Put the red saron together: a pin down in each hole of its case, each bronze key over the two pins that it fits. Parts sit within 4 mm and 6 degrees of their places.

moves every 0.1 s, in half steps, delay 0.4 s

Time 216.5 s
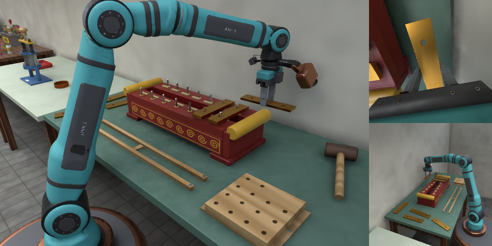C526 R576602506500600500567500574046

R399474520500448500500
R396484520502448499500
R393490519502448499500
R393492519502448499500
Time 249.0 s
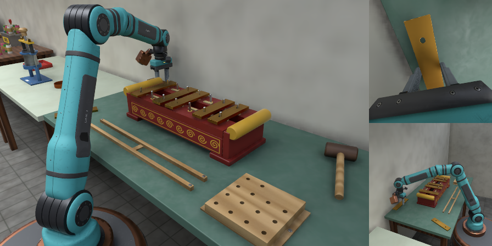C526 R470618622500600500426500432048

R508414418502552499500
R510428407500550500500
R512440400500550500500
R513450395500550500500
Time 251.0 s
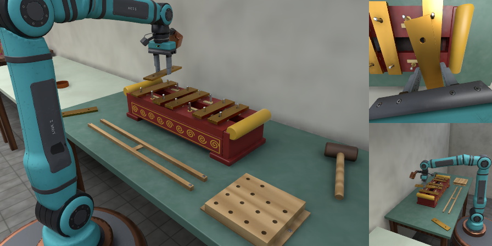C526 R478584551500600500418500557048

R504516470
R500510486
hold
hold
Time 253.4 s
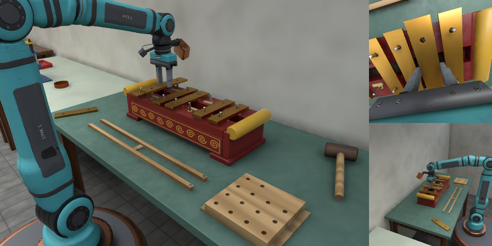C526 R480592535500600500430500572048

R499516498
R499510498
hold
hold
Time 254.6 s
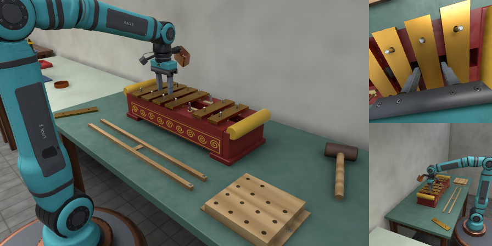C526 R480599535500600500430500572054

R455446505500502500500
R422450514500506500500
R390460522500510500500
R368470525500514500500
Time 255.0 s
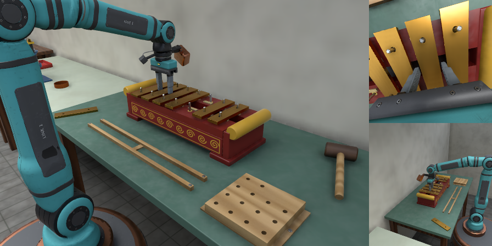C526 R480597535500600500430500572054

R357478526500514500500
R351484525500516500500
R349490526501516502500
R349494526501516502500
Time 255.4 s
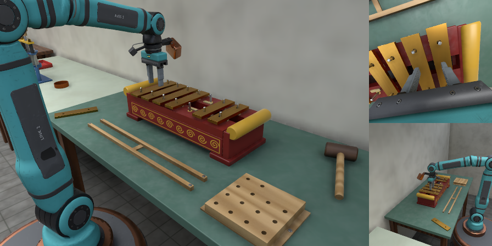C526 R468590537500600500433500574054

R349496526501516502500
R348498528500516503500
R348498528500516503500
R348502528501516502500
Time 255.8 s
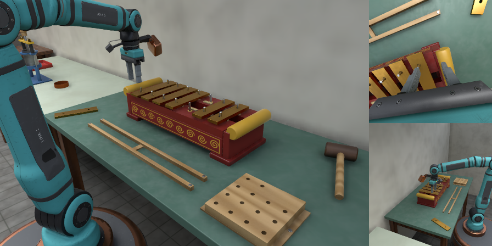C526 R446588542501600500439500579054

R350504528501516502500
R350508528501516502500
R350514528501516502500
R350522528501516502500
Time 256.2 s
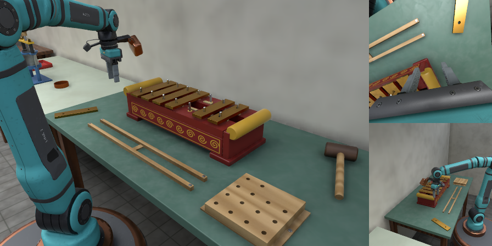C526 R423588546501600500446500584054

R352534527500516503500
R363548524500516503500
R380564521500514503500
R407572515
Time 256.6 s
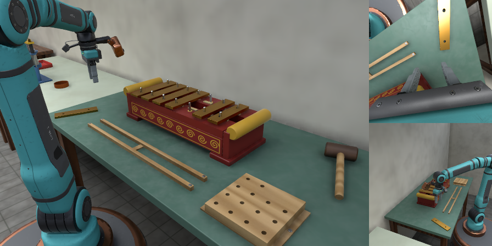C526 R401589551501600500453500588054

R438572510500506500500
R466562504500504500500
R484546502
R494528499
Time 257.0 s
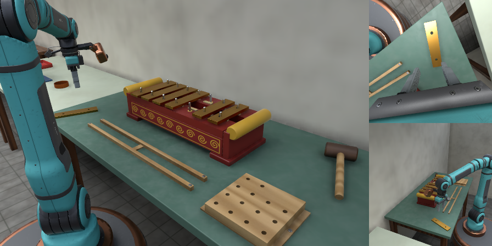C526 R383595554500600500459500591054

hold
hold
hold
hold
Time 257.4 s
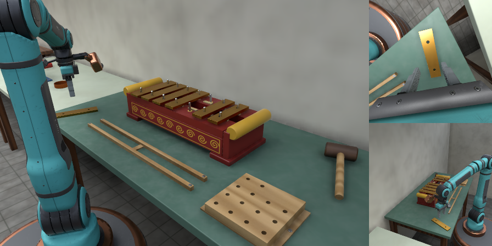C526 R375606556501600500462500593054

R500520500501500502513
R501544502
R501572504
R501586504
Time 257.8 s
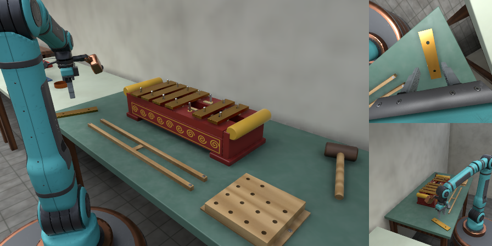C526 R375607556500600500462500593054

R500584503
R500574500
R500558497
R500544497
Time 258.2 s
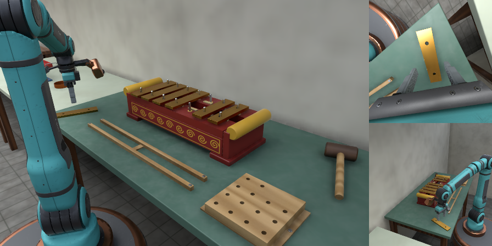C526 R375614556500600500462500593067

R500528497
hold
hold
hold
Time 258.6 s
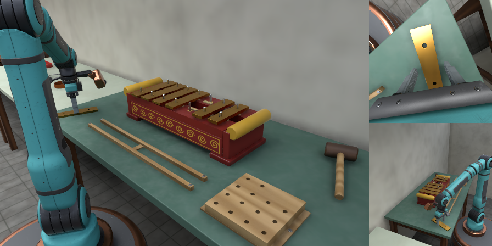C526 R375626557500600500462500593067

hold
R499498498500500500460
R499498498500500500460
R499498498500500500460
R500496497500500500490
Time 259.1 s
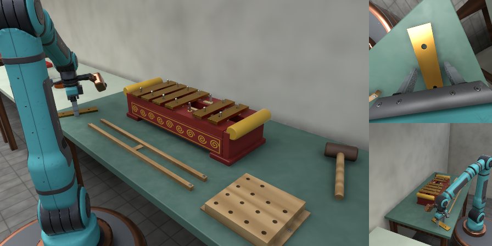C526 R375628557500600500462500593067

R500486497500500500490
R500468497500500500490
R500434497
R502394499
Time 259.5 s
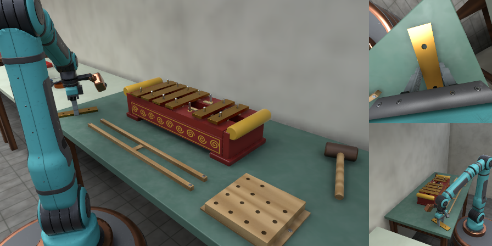C526 R375629557500600500462500593044

R509362496
R522348489500496500500
R542348480500494500500
R567358470500490500500
R590376461502490499500
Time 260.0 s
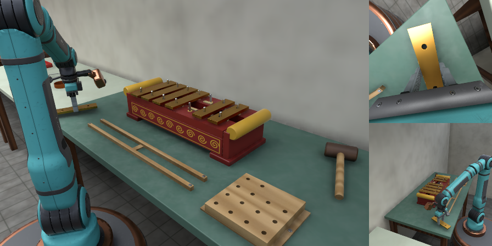C526 R375622557500600500462500593044

R611396453502490499500
R625418445502490499500
R635438441500488500500
R641454439499488498500
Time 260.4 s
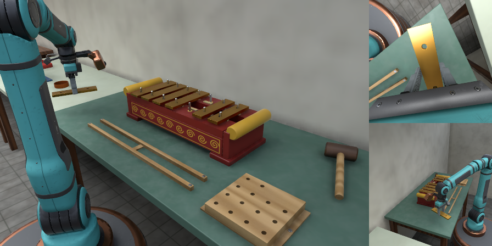C526 R380600555500600500460500592044

R645468438499488498500
R647478437499488498500
R648486436500488497500
R648492436500488497500
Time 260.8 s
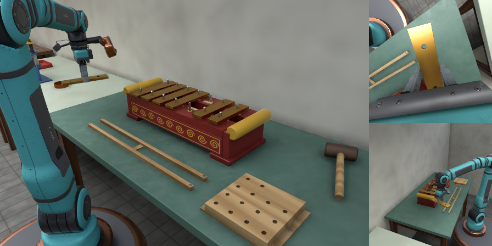C526 R395588549499600500456499590044

R648494436500490497500
R648494436500490500500
R648494436500490500500
R648496436500488500500
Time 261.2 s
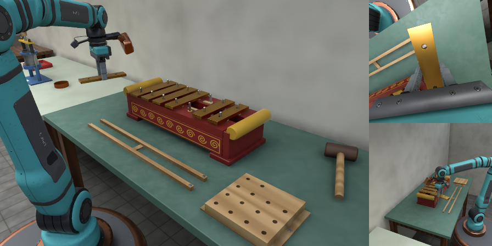C526 R419583539499600500449500586044

R648496436500488497500
R650496438500488497500
R650496438499488498500
R650496438499488498500
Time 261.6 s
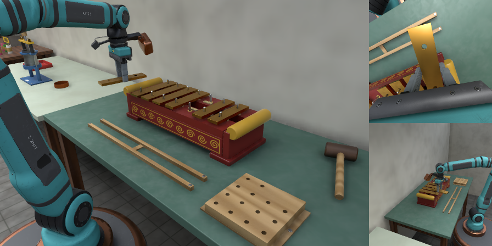C526 R442583529499600500444499583044

R648498436499488498500
R648498436499488498500
R648500436499490498500
R648502436499490498500
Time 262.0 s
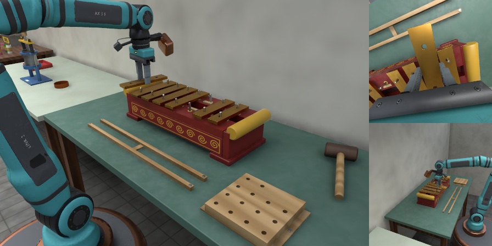C526 R464583520499600501439499579044

R645506438499490498500
R633510442
R613514452500494500500
R585518461
